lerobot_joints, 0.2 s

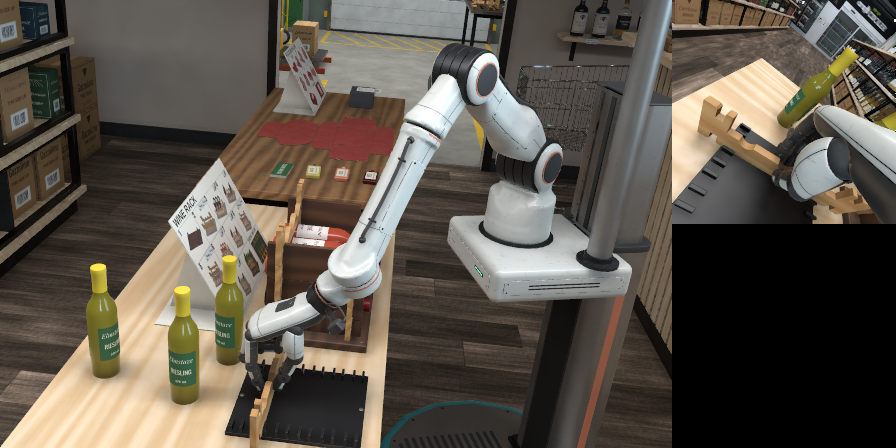R joints -32 46 103 -92 34 116, 655 260 50, 4 -1 -100, 95 -30 4, 5, tips 21 53 176, 33 79 178, 6 80 178, -14 57 88, -30 56 79. Torso joints 584. Base. Camera 796 1380 897, -20 -89 -41, -98 19 6
{"j1.pos": -32.0, "j2.pos": 45.5, "j3.pos": 102.6, "j4.pos": -92.3, "j5.pos": 33.6, "j6.pos": 116.3, "grip.pos": 4, "thumb_x.pos": 20.6, "thumb_y.pos": 53.0, "thumb_z.pos": 176.2, "index_x.pos": 32.8, "index_y.pos": 79.4, "index_z.pos": 178.3, "middle_x.pos": 6.2, "middle_y.pos": 79.8, "middle_z.pos": 177.9, "ring_x.pos": -13.7, "ring_y.pos": 56.9, "ring_z.pos": 87.6, "little_x.pos": -29.6, "little_y.pos": 56.3, "little_z.pos": 78.7, "t1.pos": 584.2, "forward.pos": 0.0, "left.pos": 0.0, "turn_left.pos": 0.0}

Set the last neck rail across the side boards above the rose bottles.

{"j1.pos": -32.0, "j2.pos": 42.4, "j3.pos": 103.6, "j4.pos": -88.4, "j5.pos": 34.1, "j6.pos": 111.8, "grip.pos": 0, "thumb_x.pos": 25.9, "thumb_y.pos": 92.7, "thumb_z.pos": 158.2, "index_x.pos": 29.0, "index_y.pos": 58.5, "index_z.pos": 169.9, "middle_x.pos": 7.1, "middle_y.pos": 60.6, "middle_z.pos": 167.5, "ring_x.pos": -13.7, "ring_y.pos": 57.9, "ring_z.pos": 83.7, "little_x.pos": -29.7, "little_y.pos": 57.3, "little_z.pos": 75.8, "t1.pos": 584.4, "forward.pos": 0.0, "left.pos": 0.0, "turn_left.pos": 0.0}
